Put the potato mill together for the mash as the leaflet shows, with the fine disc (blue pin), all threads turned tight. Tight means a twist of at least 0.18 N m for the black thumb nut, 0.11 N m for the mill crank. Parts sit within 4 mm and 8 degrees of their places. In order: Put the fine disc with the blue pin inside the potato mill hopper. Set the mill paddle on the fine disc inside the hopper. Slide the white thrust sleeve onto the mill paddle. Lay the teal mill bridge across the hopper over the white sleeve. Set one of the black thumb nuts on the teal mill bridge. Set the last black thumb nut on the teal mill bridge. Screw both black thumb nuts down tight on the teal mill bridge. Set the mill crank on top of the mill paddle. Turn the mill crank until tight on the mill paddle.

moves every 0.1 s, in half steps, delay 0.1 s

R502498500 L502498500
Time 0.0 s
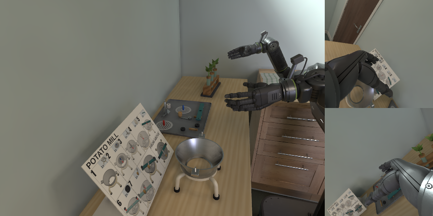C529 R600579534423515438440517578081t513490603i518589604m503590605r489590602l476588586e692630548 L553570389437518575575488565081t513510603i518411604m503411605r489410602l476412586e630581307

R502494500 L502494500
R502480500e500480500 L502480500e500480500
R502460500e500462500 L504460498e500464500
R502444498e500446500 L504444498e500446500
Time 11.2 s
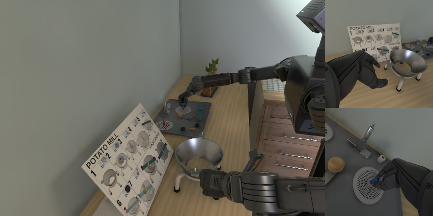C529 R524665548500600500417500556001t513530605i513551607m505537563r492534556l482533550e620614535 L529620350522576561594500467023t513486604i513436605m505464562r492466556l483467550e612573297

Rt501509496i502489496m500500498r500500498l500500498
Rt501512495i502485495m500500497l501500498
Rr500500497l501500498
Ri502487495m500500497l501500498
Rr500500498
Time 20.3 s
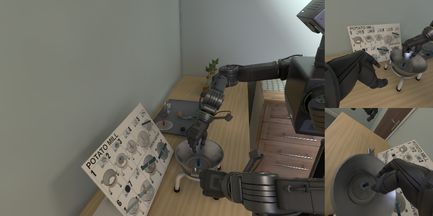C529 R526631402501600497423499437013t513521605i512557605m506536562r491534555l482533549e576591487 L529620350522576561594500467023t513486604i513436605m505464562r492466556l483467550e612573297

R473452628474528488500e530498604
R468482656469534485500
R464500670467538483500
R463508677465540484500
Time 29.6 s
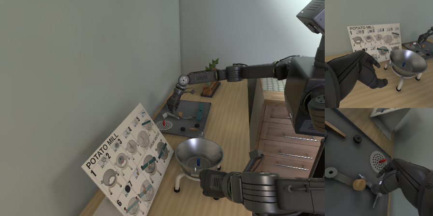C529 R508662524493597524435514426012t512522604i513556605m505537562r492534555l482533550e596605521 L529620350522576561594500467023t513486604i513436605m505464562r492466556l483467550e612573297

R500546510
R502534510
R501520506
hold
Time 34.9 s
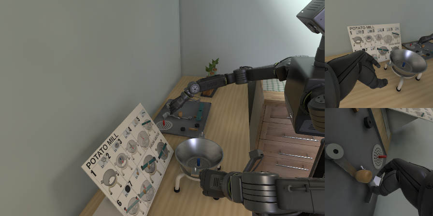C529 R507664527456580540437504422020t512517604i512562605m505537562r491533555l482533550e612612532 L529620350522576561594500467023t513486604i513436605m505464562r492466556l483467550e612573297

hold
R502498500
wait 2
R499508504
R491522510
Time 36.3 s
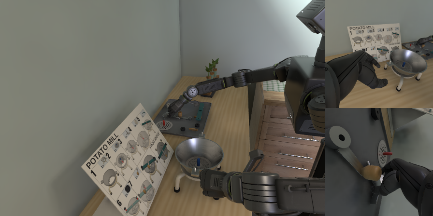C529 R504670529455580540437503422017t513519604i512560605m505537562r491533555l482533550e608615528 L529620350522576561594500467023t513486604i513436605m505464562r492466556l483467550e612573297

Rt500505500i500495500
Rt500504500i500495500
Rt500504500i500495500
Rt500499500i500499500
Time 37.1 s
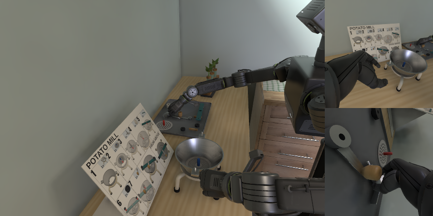C529 R504670529455580540437503422008t513525604i513553605m505537560r491533554l482533548e608615528 L529620350522576561594500467023t513486604i513436605m505464562r492466556l483467550e612573297

Rt501520493i503481493m500500497r500500498l500500498
Rr500500498
Rm500500497r500500498l501501498
hold
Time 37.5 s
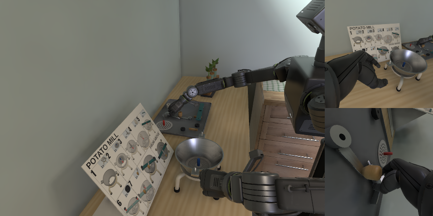C529 R504670529455580540437503422008t513525604i513554605m505537556r492533551l482534546e608615528 L529620350522576561594500467023t513486604i513436605m505464562r492466556l483467550e612573297

Rm500500498r500500498l500500498
Rt502519493m500500498r500501498l500500498
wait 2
R500486502493504495500m500501499r500501499l500501499
R500474502486510492500
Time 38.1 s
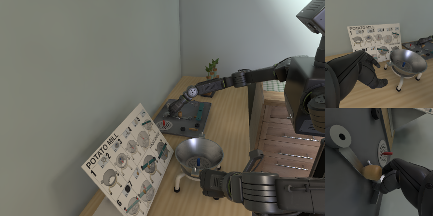C529 R504670529455580540437503422007t513525604i513554605m506537553r492534549l482534544e608615528 L529620350522576561594500467023t513486604i513436605m505464562r492466556l483467550e612573297

R498462502477520486500
R498456502473528482500
R498460502469534483500r500501499e480468499
R499468504469538485500
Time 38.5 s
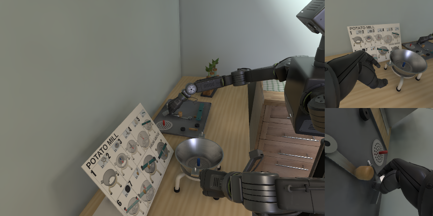C529 R503665529465587535430500429008t513525604i513554605m506538553r492535548l482535543e606611528 L529620350522576561594500467023t513486604i513436605m505464562r492466556l483467550e612573297

R499476504470542489500
R501482506470544489500
R501484506470544491500
R501486506470544491500
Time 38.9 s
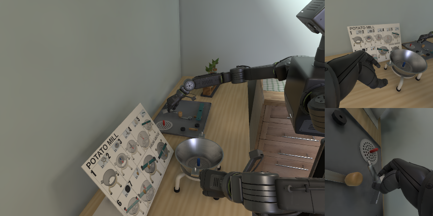C529 R503662530478594526416495446008t513525604i513554605m506538553r492536547l482535543e605609528 L529620350522576561594500467023t513486604i513436605m505464562r492466556l483467550e612573297

R501486506470544491500
R501486506470544491500
R501486506470544491500
R501486506470544491500
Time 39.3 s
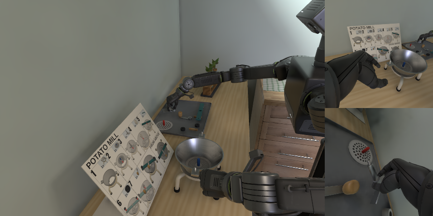C529 R503660530487598515405492468008t513525604i513554605m506538553r492536547l482535543e604607528 L529620350522576561594500467023t513486604i513436605m505464562r492466556l483467550e612573297

R501486506470544491500
R501486508470544491500
R503488508470544491500
R503488508470544491500
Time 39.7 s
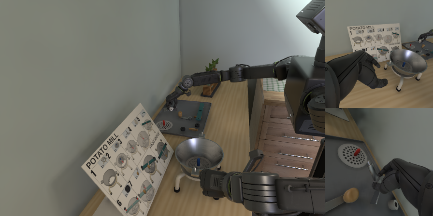C529 R503659531494600501400494492008t513525604i513554605m506538553r492536547l482535543e603607527 L529620350522576561594500467023t513486604i513436605m505464562r492466556l483467550e612573297

R503490506474538492500
R503490506481530493500
R503494504487520496500
hold
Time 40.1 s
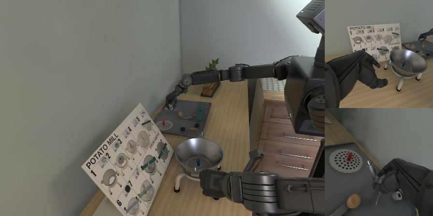C529 R504657531497599488401499513008t513525604i513554605m506538553r492536547l482535543e602606527 L529620350522576561594500467023t513486604i513436605m505464562r492466556l483467550e612573297

hold
hold
hold
R505498503489510506500
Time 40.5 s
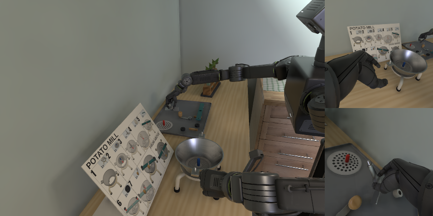C529 R504657531498599486401500516008t513525604i513554605m506538553r492536547l482535543e602606527 L529620350522576561594500467023t513486604i513436605m505464562r492466556l483467550e612573297

R505500507478518512500
R506502511467528518500e525516516
R506502513463530520500
R506504513461532523500
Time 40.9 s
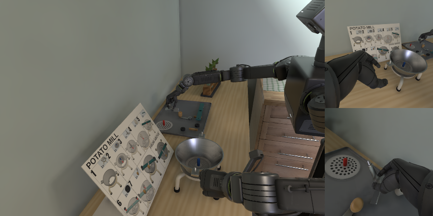C529 R504658532488596474404496527008t513525604i513554605m506538553r492536547l482535543e605608529 L529620350522576561594500467023t513486604i513436605m505464562r492466556l483467550e612573297

R506502513461534523500
R506504511461534523500
R506504513461534521500
R506504511461532521500
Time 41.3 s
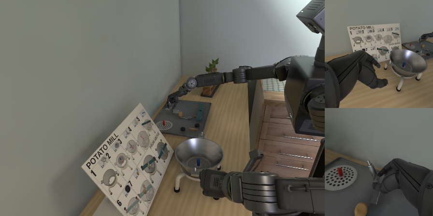C529 R504658533472587459411492545008t513525604i513554605m506538553r492536547l482535543e611612531 L529620350522576561594500467023t513486604i513436605m505464562r492466556l483467550e612573297

R506506511461532523500
R506506511461532523500
R506506509461534523500
R506506509461534523500
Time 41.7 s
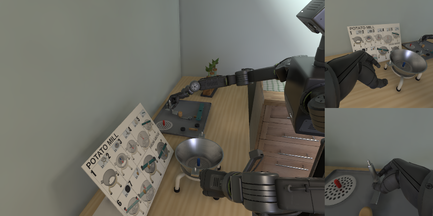C529 R503659535455573449421494561008t513525604i513554605m506538553r492536547l482535543e615617532 L529620350522576561594500467023t513486604i513436605m505464562r492466556l483467550e612573297

R506508509463532520500
R505516507470524517500e513520496
R505524505482516511500
R504524501
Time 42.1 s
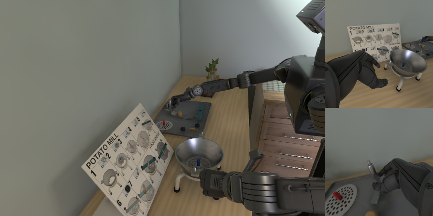C529 R503661536441559445431498572008t513525604i513554605m506538553r492536547l482535543e618620532 L529620350522576561594500467023t513486604i513436605m505464562r492466556l483467550e612573297

R504518499496504503500
R502510500
R502504500
hold
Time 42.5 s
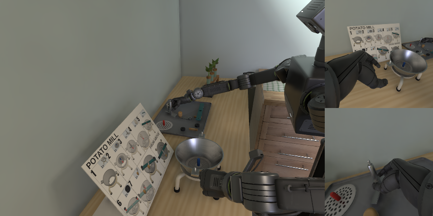C529 R503663536439557445432498574008t513525604i513554605m506538553r492536547l482535543e618621531 L529620350522576561594500467023t513486604i513436605m505464562r492466556l483467550e612573297

hold
hold
Rt501510497i502489497
Rt499500500i500499500
Rt500499500i500501500
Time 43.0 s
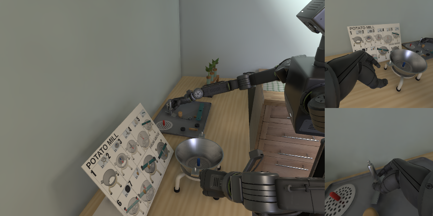C529 R503663536439557445432499574009t513524604i513555605m506538553r492536547l482535543e618621531 L529620350522576561594500467023t513486604i513436605m505464562r492466556l483467550e612573297

Rt500499500i500501500
Rt500498500i500502500
Rt500498500i500502500
Rt501497500i500503500
Rt500497500m500499503r500499502l500499502
Rm500499506r500498505l500498504
Rt500498500i500501500m500498506r500500504l500499503
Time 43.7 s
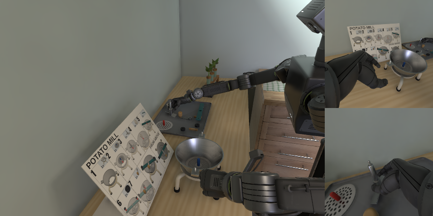C529 R503663536439557445432498574016t513520604i512559606m506537555r492535548l482534544e618621531 L529620350522576561594500467023t513486604i513436605m505464562r492466556l483467550e612573297

Rm500500505r500500502
R502500500m500500504r500500502l500500501
R502498500505498495500m500500502l500500501
R500496498514496485500m500500502l500500501
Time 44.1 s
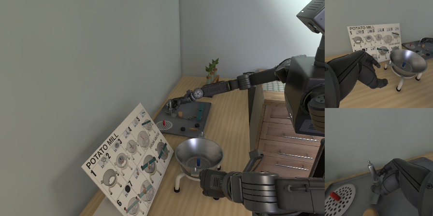C529 R503663536439557445432498574017t513519604i513560606m506536561r492534552l482533547e617621531 L529620350522576561594500467023t513486604i513436605m505464562r492466556l483467550e612573297

R499494496524492476500r500500502l500500501
R499494496531490468500r500500503l501499503
R498492498534490464500
R498492498536490463500
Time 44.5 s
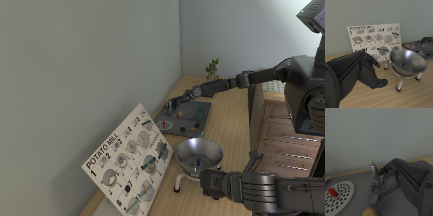C529 R503663535449570450429498571017t513519604i513560606m506536562r492534555l482533549e615617531 L529620350522576561594500467023t513486604i513436605m505464562r492466556l483467550e612573297

R498492498534490464500
R498492498533492466500
R500494498526492473500
R500494500517496483500
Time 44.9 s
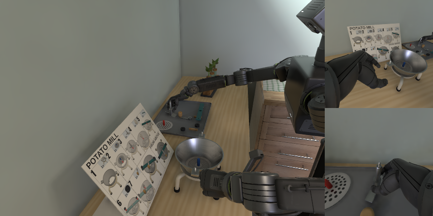C529 R503663535466586462426500567017t513519604i513560606m506536562r492534556l482532550e609613530 L529620350522576561594500467023t513486604i513436605m505464562r492466556l483467550e612573297

hold
hold
Rt500504500i500494500
hold
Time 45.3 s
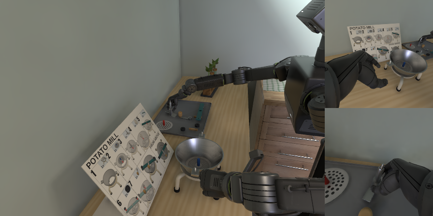C529 R503663536471590467425500566017t513519604i513560606m506536562r492534556l482532550e608612529 L529620350522576561594500467023t513486604i513436605m505464562r492466556l483467550e612573297

Ri500494500
Rt500503501i501494500
Rt500503500i500499499
Rt500499500i500497499
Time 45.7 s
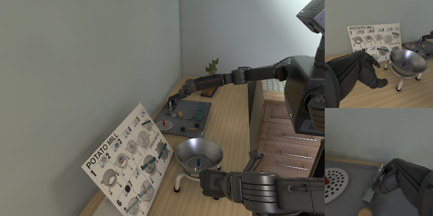C529 R503663536471590467425500566010t513522605i513554606m506536562r492534556l482532550e608612529 L529620350522576561594500467023t513486604i513436605m505464562r492466556l483467550e612573297

Rt500507498i501489497m500500499r500500499l500501499
Rt501515495i503482494m500500497r500500497l500500498
Rt502522493i504478492
Rm500500497l501500498
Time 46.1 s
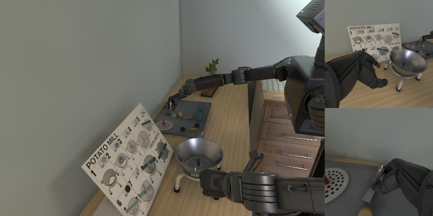C529 R503663536471590467425500566008t513523604i513552605m506536560r492534553l482532548e608612529 L529620350522576561594500467023t513486604i513436605m505464562r492466556l483467550e612573297

Rm500500497r500500498l501501498
R504498499r500500498
Rm500500497r500500498l500500498
hold
Rt503521492m500500497r500500498l500500498
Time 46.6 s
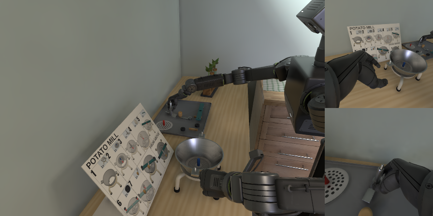C529 R503663536471590467425500566008t513523604i513552606m506537556r492534551l483533546e608612530 L529620350522576561594500467023t513486604i513436605m505464562r492466556l483467550e612573297

hold
Rm500501498r499500498l500501498
hold
hold
R502476500r500501499l500501499
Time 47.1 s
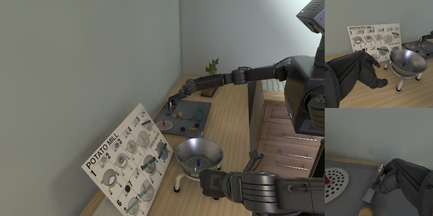C529 R503663536471590467425500566009t513524604i513552606m506538553r491534549l482534543e608612530 L529620350522576561594500467023t513486604i513436605m505464562r492466556l483467550e612573297

R502452500
R503420493500498500500
R507402481500496500500e508458523
R511402447500492500500t502520493m500500499r500501499
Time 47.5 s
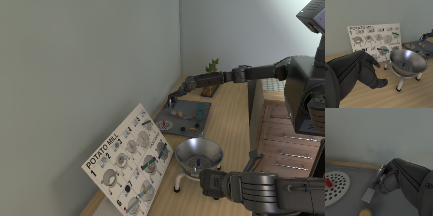C529 R503654535471590467424500565008t513524604i513552606m506538553r492535548l482535543e609608532 L529620350522576561594500467023t513486604i513436605m505464562r492466556l483467550e612573297

R518414412500486500500
R522432381500482500500
R526446364500480500500
R529454357500478500500
